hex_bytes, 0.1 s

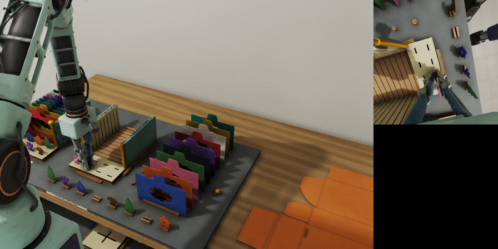R -319 765 918, 0 100 0, -47 0 -88, 13. Base. Camera 1620, 0 56 83, 100 0 0

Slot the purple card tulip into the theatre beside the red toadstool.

800800800800800800E7D800800800
